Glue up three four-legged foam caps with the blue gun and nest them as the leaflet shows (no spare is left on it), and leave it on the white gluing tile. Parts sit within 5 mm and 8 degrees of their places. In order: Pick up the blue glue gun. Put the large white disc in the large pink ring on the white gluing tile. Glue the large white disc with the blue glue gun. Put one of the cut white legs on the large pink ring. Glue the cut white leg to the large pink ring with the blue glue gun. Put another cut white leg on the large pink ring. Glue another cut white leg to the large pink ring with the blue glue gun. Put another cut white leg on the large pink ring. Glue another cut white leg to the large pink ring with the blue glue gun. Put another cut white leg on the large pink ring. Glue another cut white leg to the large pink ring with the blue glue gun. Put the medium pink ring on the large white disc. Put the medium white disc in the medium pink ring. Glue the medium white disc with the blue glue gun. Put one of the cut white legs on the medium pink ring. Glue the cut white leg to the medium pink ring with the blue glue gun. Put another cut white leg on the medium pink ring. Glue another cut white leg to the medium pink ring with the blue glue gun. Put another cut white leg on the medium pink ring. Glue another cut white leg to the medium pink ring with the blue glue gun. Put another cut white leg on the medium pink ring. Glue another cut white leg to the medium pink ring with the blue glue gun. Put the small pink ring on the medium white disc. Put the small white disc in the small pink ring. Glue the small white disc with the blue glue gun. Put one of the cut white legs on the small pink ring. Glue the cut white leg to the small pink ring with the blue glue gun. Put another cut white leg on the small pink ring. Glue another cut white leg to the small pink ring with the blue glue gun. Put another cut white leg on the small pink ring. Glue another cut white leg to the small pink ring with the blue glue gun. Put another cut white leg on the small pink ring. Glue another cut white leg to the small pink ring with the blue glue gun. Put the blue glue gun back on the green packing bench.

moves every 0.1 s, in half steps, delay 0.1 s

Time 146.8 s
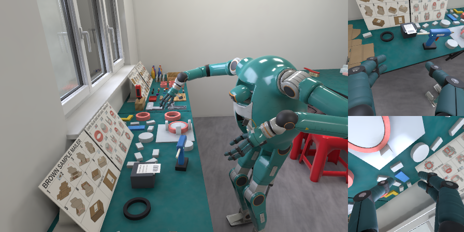C523 R478642629447584490464466413051t500466645i512533647m488533647e561594689 L553622450426562526533500594083t500551646i512451647m488450647e671595435

R452544499528438490500
R456552499523446493500
R462568500517462495500
R468578499510476498500
R478570499506488499500
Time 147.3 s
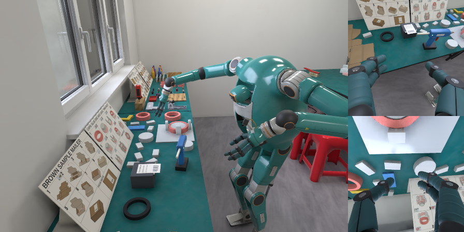C523 R465656628461591487511491401051t500466645i512533647m488533647e549598679 L553622450426562526533500594083t500551646i512451647m488450647e671595435

R490550500502496500500
R496526501
hold
hold
hold
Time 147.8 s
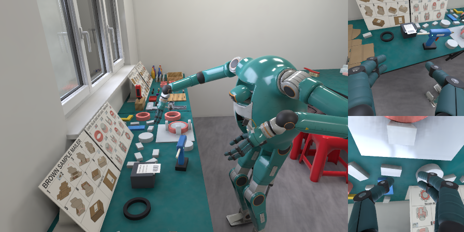C523 R462668628462592487517493402051t500466645i512533647m488533647e548603674 L553621450426561526533500594083t500551646i512451647m488450647e671595435

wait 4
R500498500
hold
hold
hold
B499498500
B498494500
B497488500
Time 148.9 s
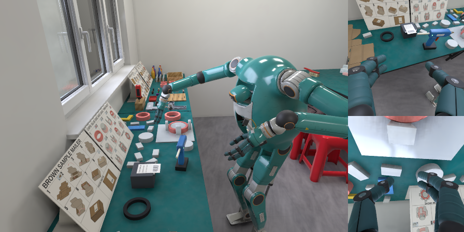C523 R462667628462592487517493402051t500466645i512533647m488533647e548603675 L553622450426561526533500594083t500551646i512451647m488450647e671596435

B495481499
B494475499
B493471499
B492467500
L500500500 B491465500
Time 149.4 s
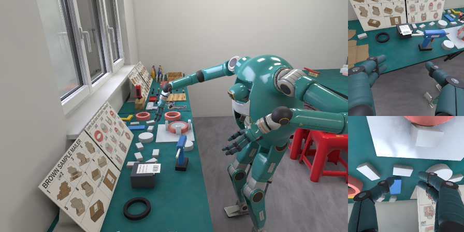C523 R462667638462592487516493402051t500466645i512533647m488533647e548603686 L553622459426561526533500594083t500551646i512451647m488450647e671596446

B491466500
B491467499
B492469499
B493472499
B494476500
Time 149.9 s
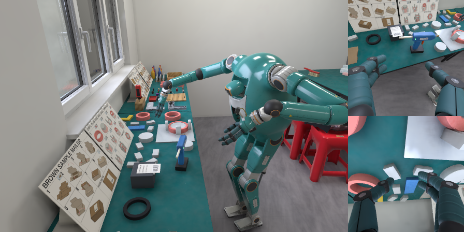C523 R463667659462592487516493402051t500466645i512533647m488533647e548603705 L553621480426561526533500594083t500551646i512451647m488450647e670596465

B495482500
B497488500
L501502496500502500500
hold
L499502496500500500500
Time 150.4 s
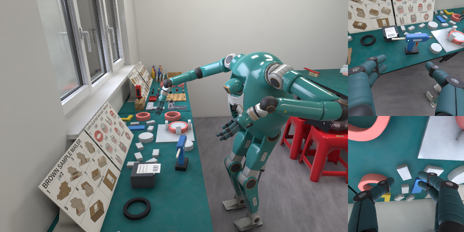C523 R462667668462592487516492402051t500466645i512533647m488533647e548603714 L553621489426561526533500594083t500551646i512451647m488450647e670596474

L500500498
hold
hold
hold
hold
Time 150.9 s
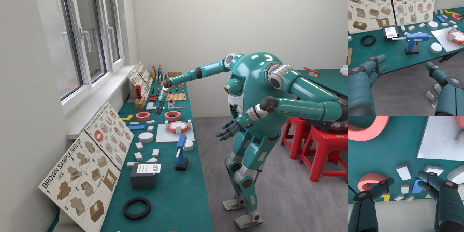C523 R462667668462592487516493402051t500466645i512533647m488533647e548603713 L552621489426562526534500594083t500551646i512451647m488450647e670596473

R492496499502494498500
R482492499504486499500
R474492498508478499500
R472498500510474498500
R470506500509472495500
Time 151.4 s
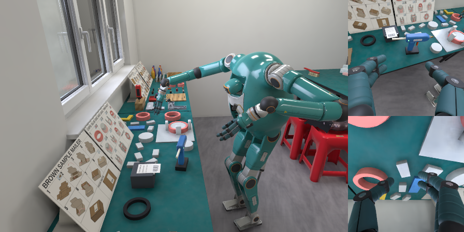C523 R458666667465593486528496404051t500466645i512533647m488533647e545602711 L552622489426562526534500594083t500551646i512451647m488450647e670595473

R472516498507476497500
R482526497504484499500
R490530501504492501500
R496520501
hold
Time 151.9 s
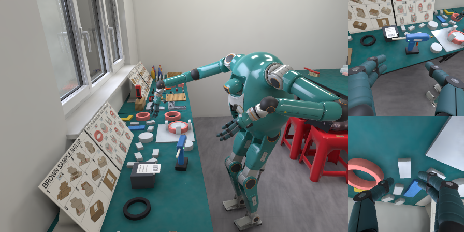C523 R453671667469594485542500409051t500466645i512533647m488533647e540604703 L552622489426562526534500594083t500551646i512451647m488450647e670595473

hold
hold
R499522504500502500500
R497544506
R495552503
R494546501
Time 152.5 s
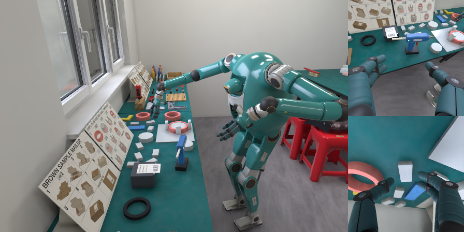C523 R453676668469594486542500409051t500466645i512533647m488533647e540606701 L552622489426562526534500594083t500551646i512451647m488450647e670596473

R496544499
R496538499
R496522499
hold
R500506500t500505500i500496500m500494499
